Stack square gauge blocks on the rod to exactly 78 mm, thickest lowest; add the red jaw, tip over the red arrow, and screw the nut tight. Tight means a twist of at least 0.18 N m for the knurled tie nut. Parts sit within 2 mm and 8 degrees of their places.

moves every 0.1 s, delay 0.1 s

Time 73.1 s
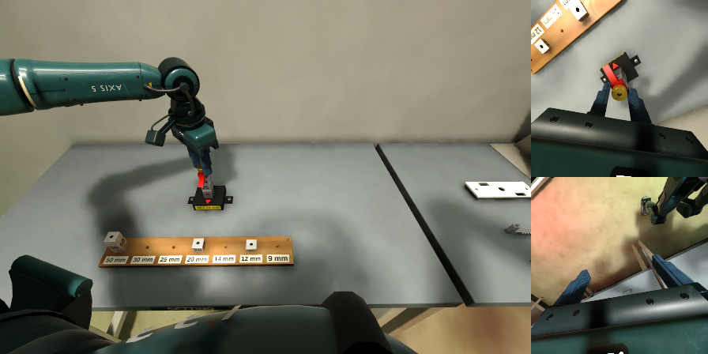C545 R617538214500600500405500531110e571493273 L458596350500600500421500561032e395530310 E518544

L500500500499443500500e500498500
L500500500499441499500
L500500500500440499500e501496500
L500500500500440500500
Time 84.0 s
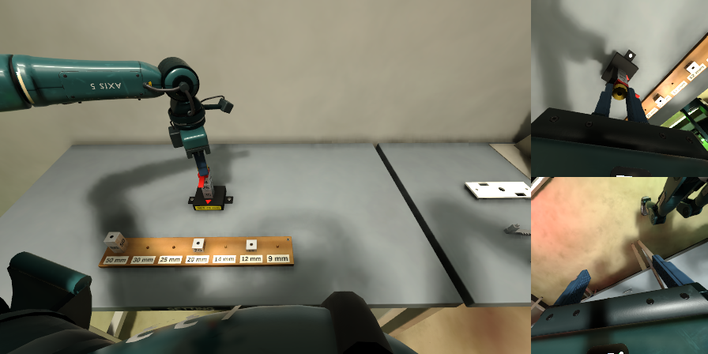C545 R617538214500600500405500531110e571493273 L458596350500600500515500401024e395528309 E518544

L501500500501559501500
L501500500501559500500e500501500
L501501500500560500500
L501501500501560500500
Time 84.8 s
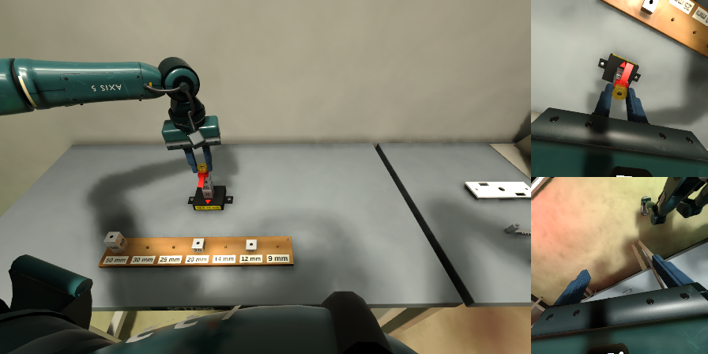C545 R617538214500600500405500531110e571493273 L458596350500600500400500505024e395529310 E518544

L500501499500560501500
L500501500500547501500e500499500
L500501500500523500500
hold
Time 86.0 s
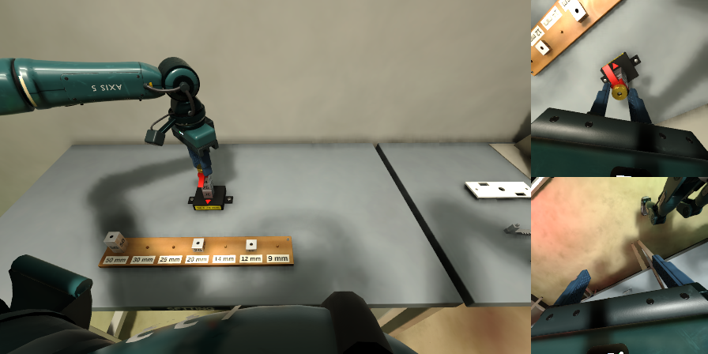C545 R617538214500600500405500531110e571493273 L458596350500600500426500568032e395530310 E518544

L500500500500443500500
L500500500500441500500e500498500
L500500500500440499500
L500500500500440499500e501496500
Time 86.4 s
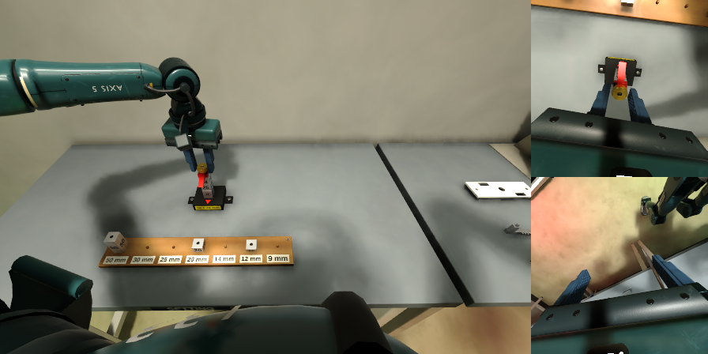C545 R617539214500600500405500531110e571493273 L458597350500600500400500490032e395530310 E518544

L500501500499440499500
L500500500499441499500
L500500500500441500500
L500500500500440500500e501496500
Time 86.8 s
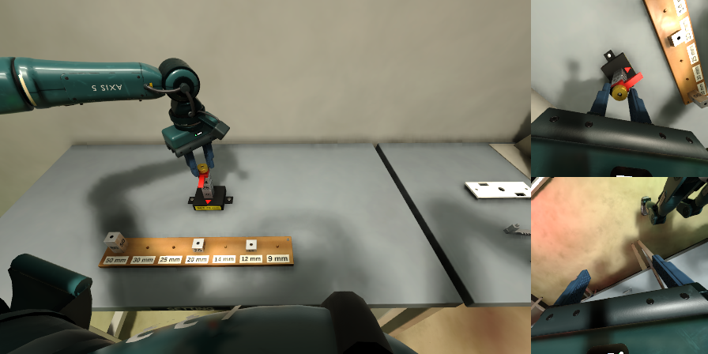C545 R617538214500600500405500531110e571493273 L458597350500600500444500417032e395529310 E518544

L500500500500440499500
L500499500500441499500
L500500500499441500500e502497501
L500500500499440500500
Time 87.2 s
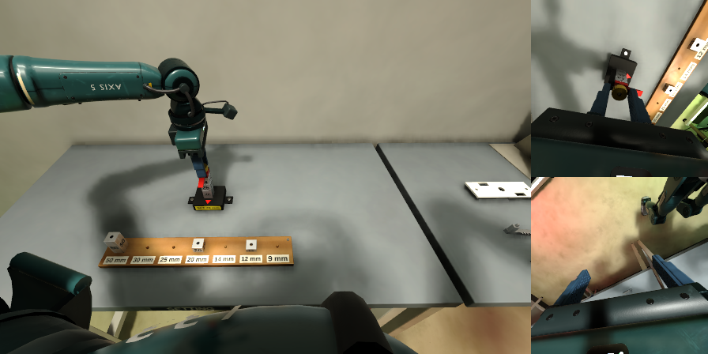C545 R617538214500600500405500531110e571493273 L458597350500600500540500408032e396528310 E518544

L500500500500440500500
L500500500500441499500
L500500500500441499500e500495499
L500500500500440500500
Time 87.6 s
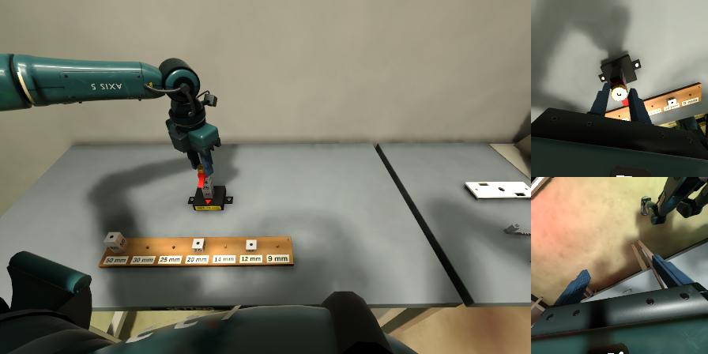C545 R617538214500600500405500531110e571493273 L458597350500600500593500462032e395527309 E518544

L501500500499440500500
L500500500499441499500
L500500500500441499500
L500500500500440500500e501496500
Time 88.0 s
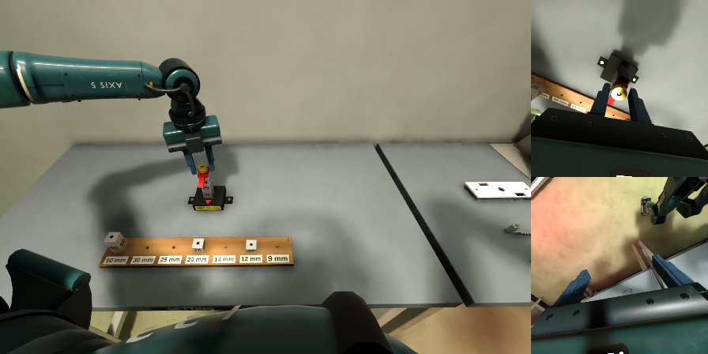C545 R617538214500600500405500531110e571493273 L458597350500600500588500548032e395527309 E518544

L500500500499440500500
L500500500499441500500
L500500500499441500500e501496500
L500500500500444500468
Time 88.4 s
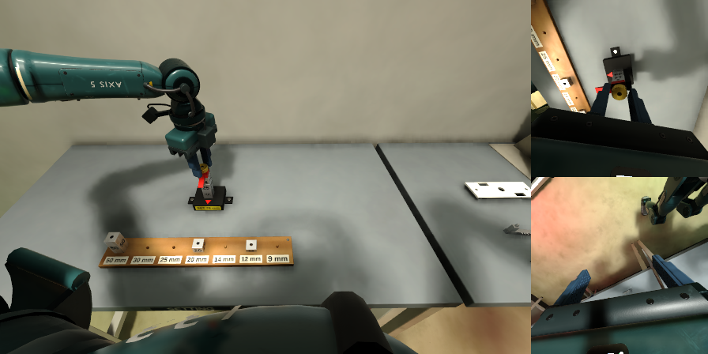C545 R617539214500600500405500531110e571493273 L458597350500600500519500598032e396525310 E518544

L500500500500465500500
L500500500500487499500
hold
L500500500500504500500
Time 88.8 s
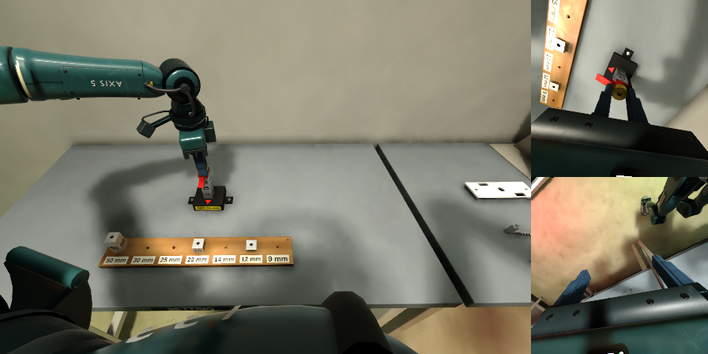C545 R617539214500600500405500531110e571493273 L458597350500600500476500597024e396525309 E518544

L500500500500525501500
L500500500500547501500
L500500500500558500500e500501500
L500500500501559500500
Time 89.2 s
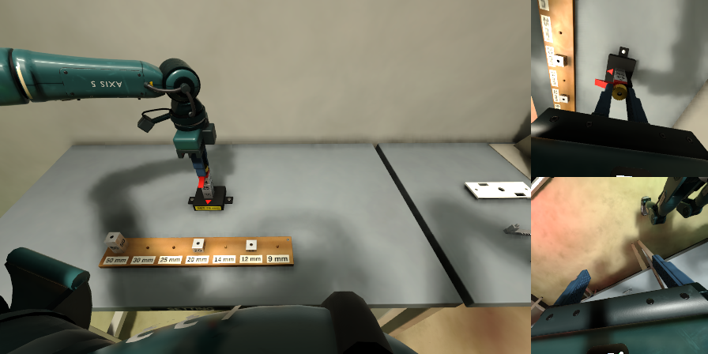C545 R617539214500600500405500531110e571493273 L458597350500600500522500598024e396526310 E518544

L500500500501559500500
L500500500501560500500
L500500500501560500500e500500500
L500500500501560500500
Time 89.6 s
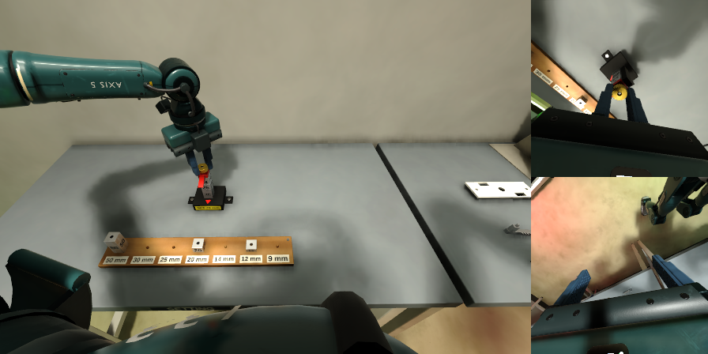C545 R617538214500600500405500531110e571493273 L458596350500600500590500545024e396526310 E518544

L500500500501560500500
L500500500501560500500
L500500500501559500500e500500500
L500500500501559501500
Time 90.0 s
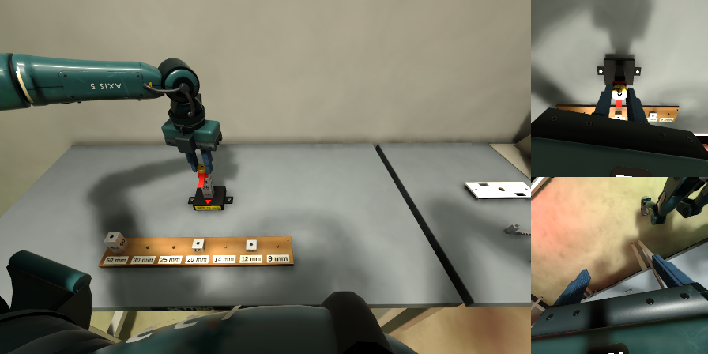C545 R617538214500600500405500531110e571493273 L458597350500600500591500459024e395527309 E518544

L500500500501560501500
L501500500500560501500
L501500500500560501500
L501500500501560500500e500501500
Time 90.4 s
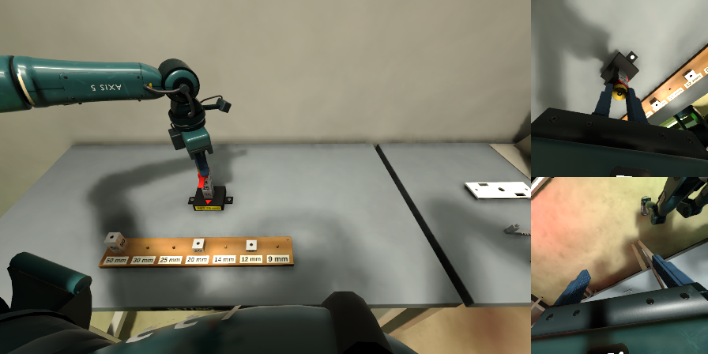C545 R617539214500600500405500531110e571493273 L458597350500600500526500403024e396529310 E518544

L501500500501559500500
L501500500501559500500
L501500500500560500500e500500500
L501500500500560500500
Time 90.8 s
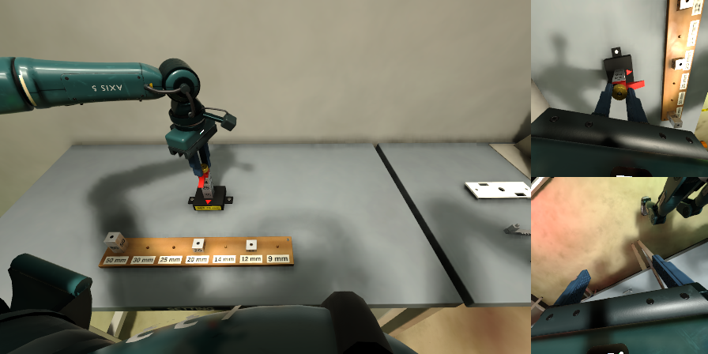C545 R617538214500600500405500531110e571493273 L458597350500600500442500419024e395529310 E518544

L501500500500560500500
L500500500500560500500
L500500499501559500500e500500500
L500500499501559500500
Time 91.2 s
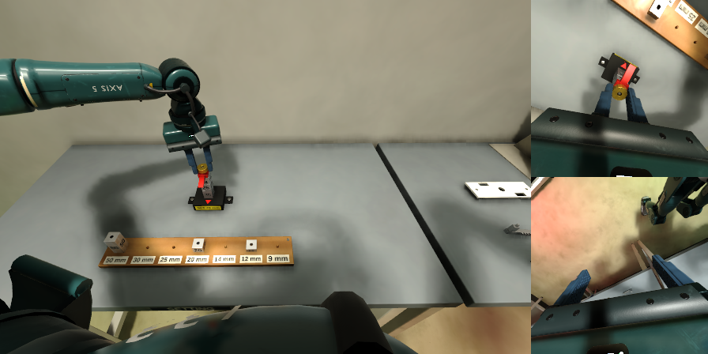C545 R617538214500600500405500531110e571493273 L458597350500600500400500494024e395530310 E518544

L500500499501560500500
L500500500500556501500
L500500500500535501500
hold
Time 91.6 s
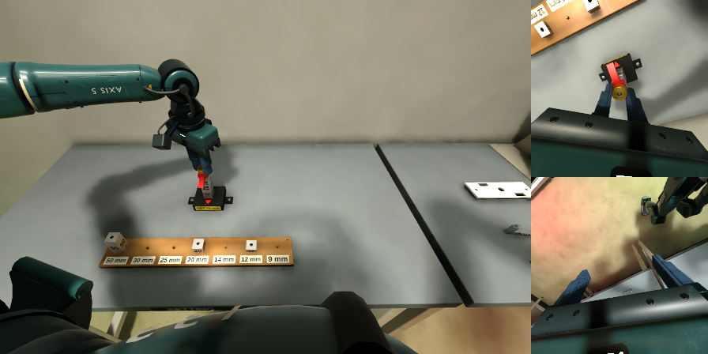C545 R617539214500600500405500531110e571493273 L458597350500600500428500569024e395531310 E518544

L500500500500502500500
hold
hold
L500500500500500500510
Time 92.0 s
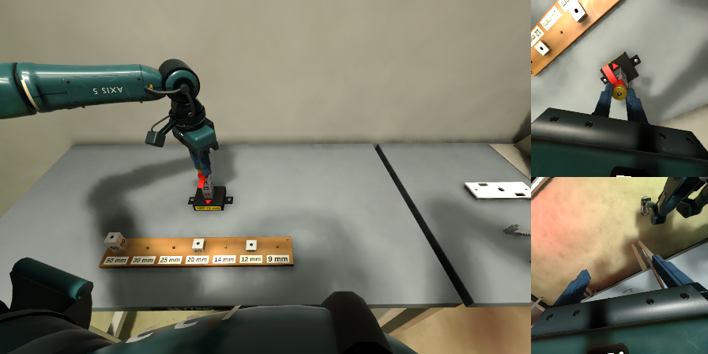C545 R617539214500600500405500531110e571493273 L458597350500600500431500572024e395531310 E518544

L500500500500500500508
hold
hold
L500500500500496500500
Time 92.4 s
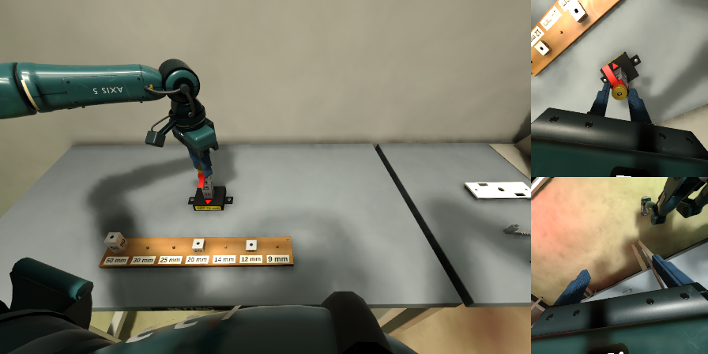C545 R617539214500600500405500531110e571493273 L458597350500600500431500572032e395531310 E518544

L500500500500475500500e501496500
L500500500500453500500
L500500500500443500500
L500500499500441500500e500499500
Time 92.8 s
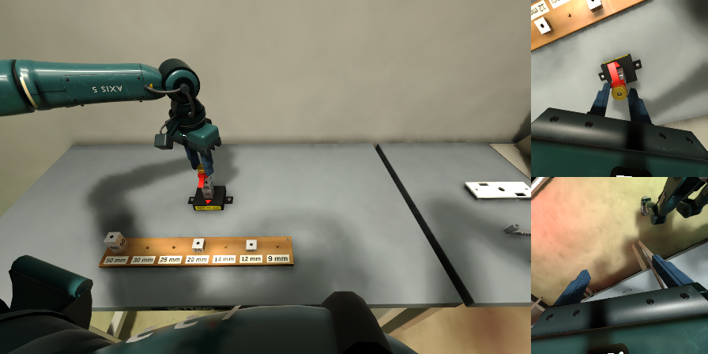C545 R617538214500600500405500531110e571493273 L458597350500600500406500534032e395530310 E518544

L500500500499440499500
L500500500500440499500e501496500
L500501500500440500500
L500500500500441500500
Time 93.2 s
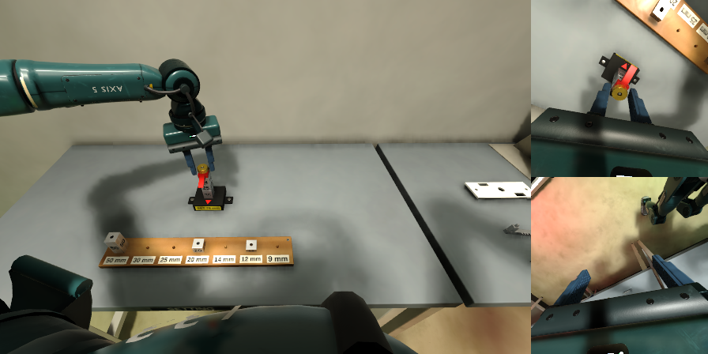C545 R617539214500600500405500531110e571493273 L458597350500600500414500448032e395529310 E518544

L500500500499441499500
L500500500500440499500e499498499
L500500500500440499500
L500499500500441500500
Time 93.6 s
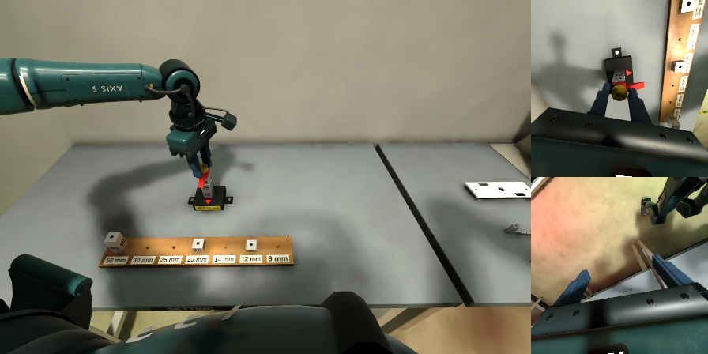C545 R617538214500600500405500531110e571493273 L458597350500600500486500401032e395529310 E518544

L500500500499441500500e501496500
L500500500499440499500
L500500500500440499500
L500500500500441500500
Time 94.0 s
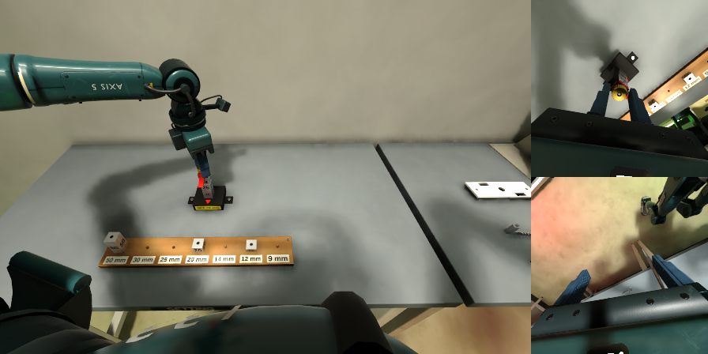C545 R617538214500600500405500531110e571493273 L458597350500600500568500427032e395528309 E518544

L500500500500441500500e502497501
L500500500500440500500
L501500500500440499500
L500500500499441499500e501496500
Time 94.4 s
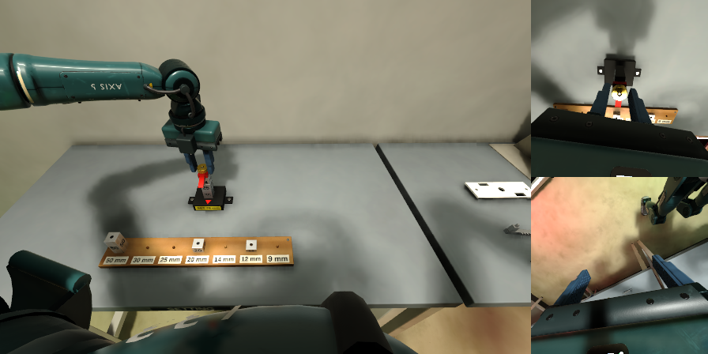C545 R617539214500600500405500531110e571493273 L458597350500600500600500506032e395527310 E518544

L500500500499441500500
L500500500499440500500
L500500500500440500500
L500500500500441500500e501497500
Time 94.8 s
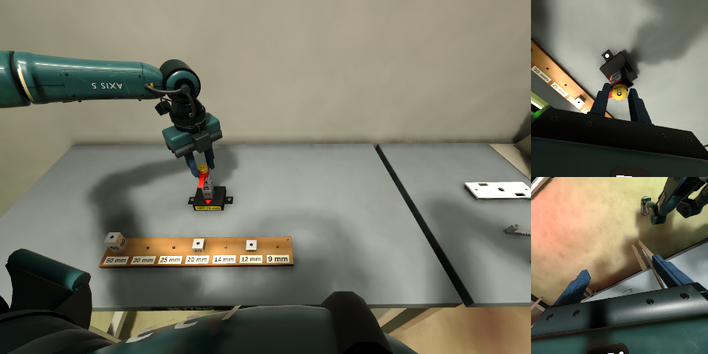C545 R617539214500600500405500531110e571493273 L458597350500600500558500581032e396526310 E518544

L500500500499441499500
L500500500499444499468
L500500500500465500500e501496500
L500500500500487500500
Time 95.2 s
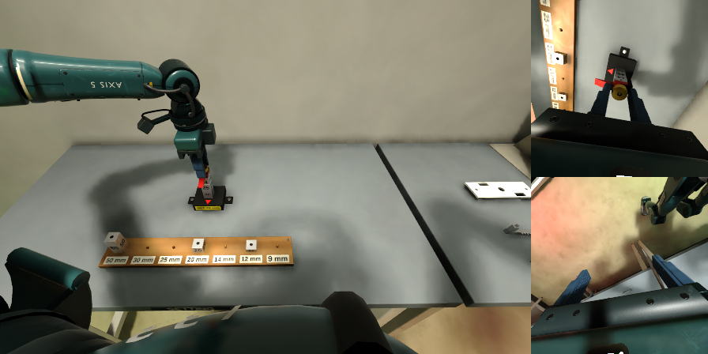C545 R617539214500600500405500531110e571493273 L458597350500600500481500598025e396525310 E518544

hold
L500500500500504500500
L500500500500524500500
L500500500500544500500
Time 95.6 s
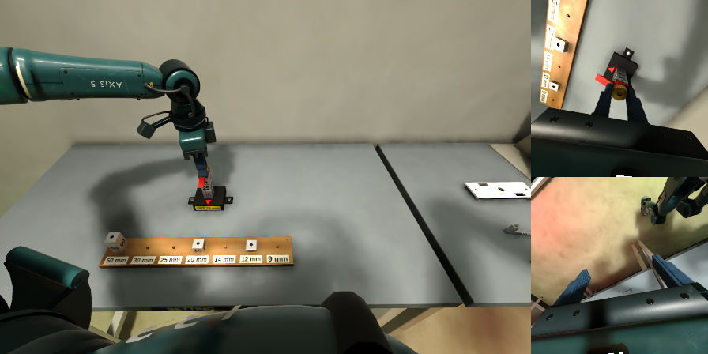C545 R617539214500600500405500531110e571493273 L458597350500600500482500598025e396525310 E518544

L500500500501553500500
L500500500501555500500e500501500
L500500500501556501500
L500500500501556501500
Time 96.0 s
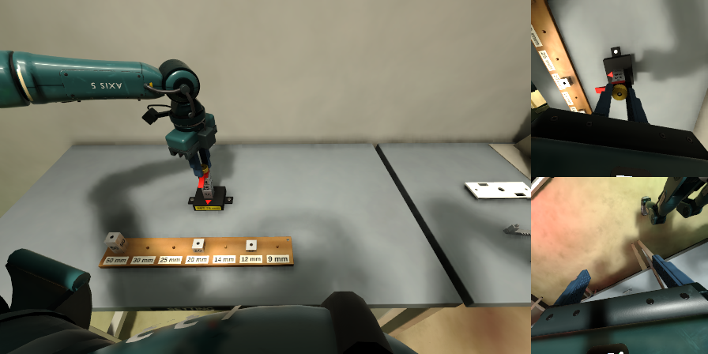C545 R617539214500600500405500531110e571493273 L458597350500600499557500582025e396526310 E518544

L500500500501556500500
L500500500500556500500e500500500
L500500500501556500500
L500500500501556500500
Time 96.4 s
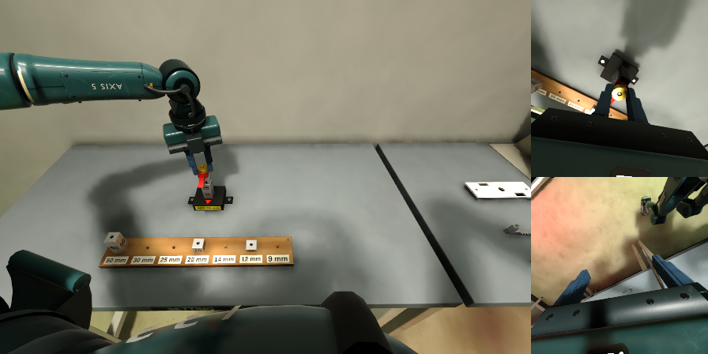C545 R617539214500600500405500531110e571493273 L458597350500600500599500513025e396527310 E518544

L500500500500556500500
L500500500500555501500e500500500
L500500500501555501500
L500500500501556500500
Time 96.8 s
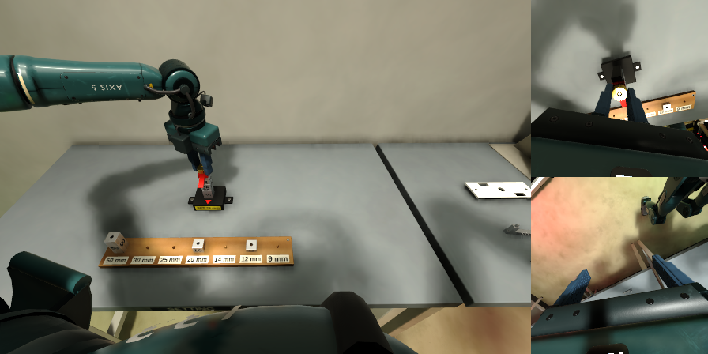C545 R617538214500600500405500531110e571493273 L458597350500600500577500436025e395528310 E518544

L501500500500556500500
L501500500500556500500e501501501
L501500500501556500500
L500500500501556500500
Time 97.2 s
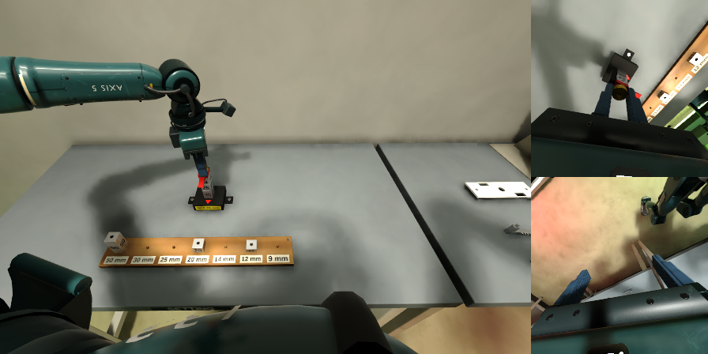C545 R617538214500600500405500531110e571493273 L458597350500600500505500400025e395529310 E518544

L500500500501556500500e500500500
L500500500501554500500
L501500500501546500500
L501500500501538500500
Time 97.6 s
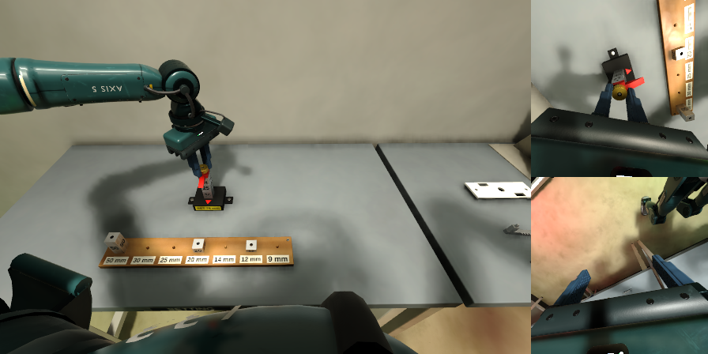C545 R617539214500600500405500531110e571493273 L458597350500600500427500432025e395529310 E518544

L500500500500535500500
L500500500500532500500
L500500500500520500500
hold
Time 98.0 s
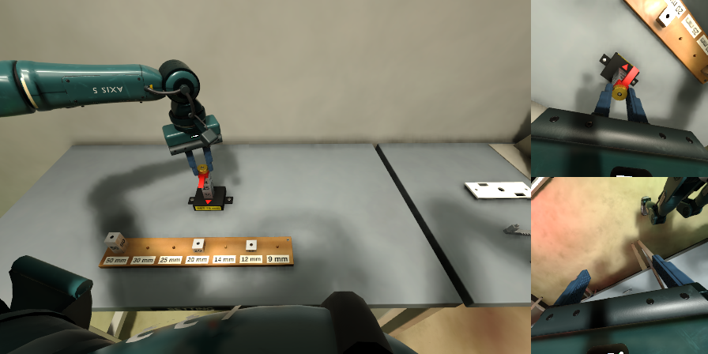C545 R617539214500600500405500531110e571493273 L458597350500600500405500467025e395530310 E518544

hold
L500500500501509500500
L500500500501518500500e501497500
L500500500500522500500
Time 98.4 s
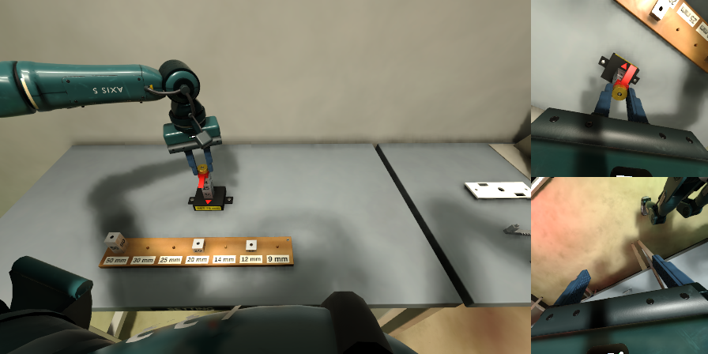C545 R617539214500600500405500531110e571493273 L458597350500600500402500480025e395530310 E518544

L500500500500520500500
L500500500500512500500
L500500500500505500500
hold
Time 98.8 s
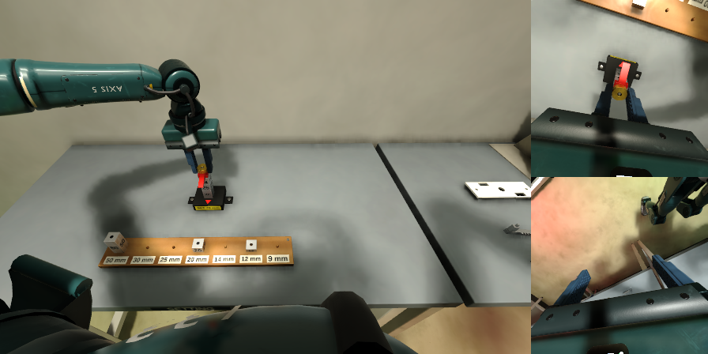C545 R617538214500600500405500531110e571493273 L458597350500600500400500499024e395530310 E518544

hold
L500500500500501500520
hold
L500500500500500500500
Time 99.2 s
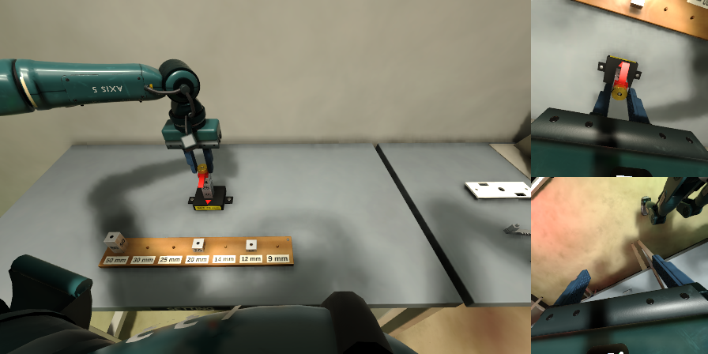C545 R617538214500600500405500531110e571493273 L458597350500600500400500500037e395530310 E518544

hold
hold
hold
L500497499
L500491499
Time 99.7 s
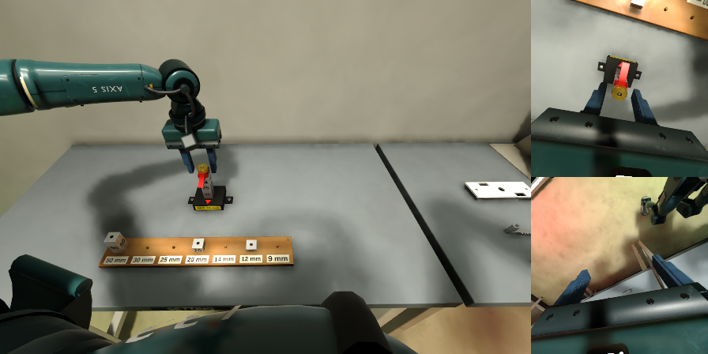C545 R617538214500600500405500531110e571493273 L458596350500600500400500500044e395530309 E518544

L500480499
L500468496
L500463491
L500463485
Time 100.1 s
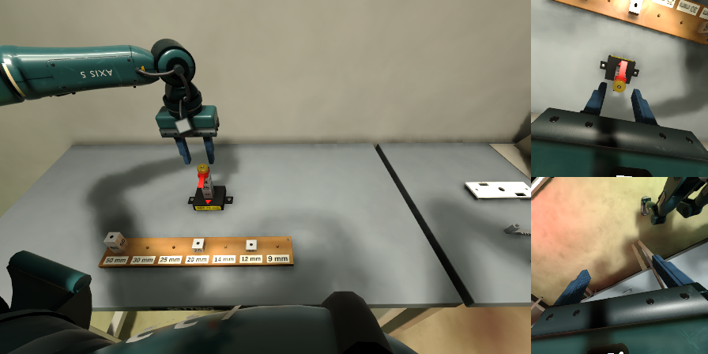C545 R617538214500600500405500531110e571493273 L458585348500600500400500499044e394526308 E518544

L500470483
L500479487e497491495
L500488493
hold
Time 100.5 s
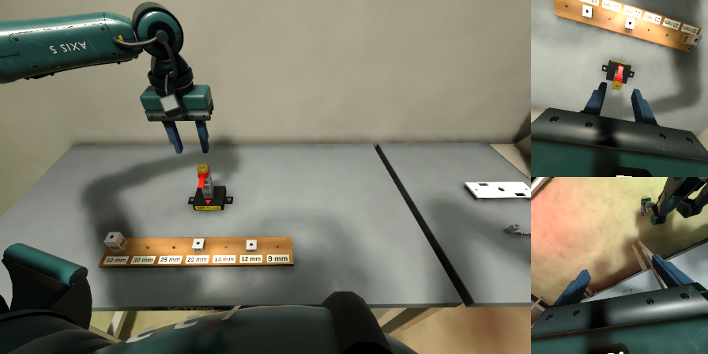C545 R617539214500600500405500531110e571493273 L458575343500600500400500500044e392523306 E518544

hold
hold
hold
hold
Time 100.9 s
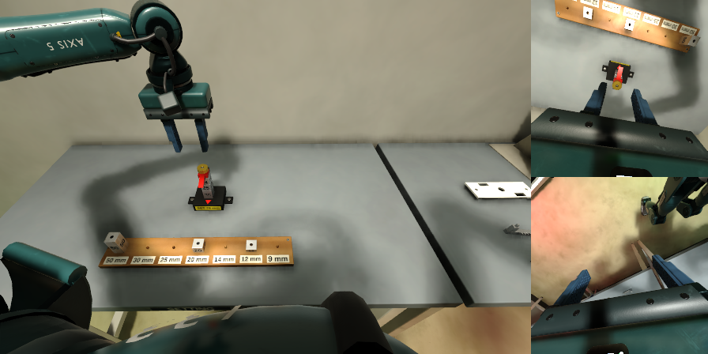C545 R617539214500600500405500531110e571493273 L458575343500600500400500499044e392523305 E518544

hold
hold
hold
hold
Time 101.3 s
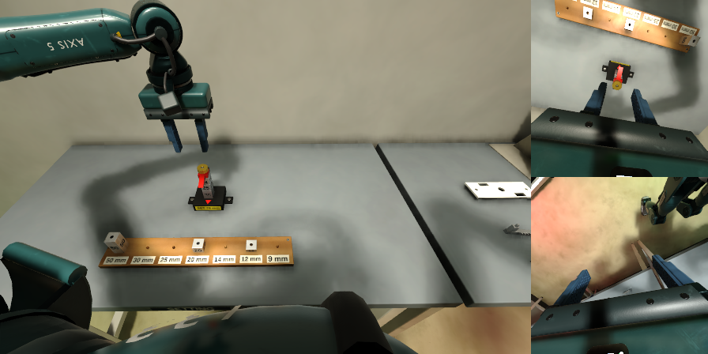C545 R617539214500600500405500531110e571493273 L458575343500600500400500499044e392523305 E518544

done
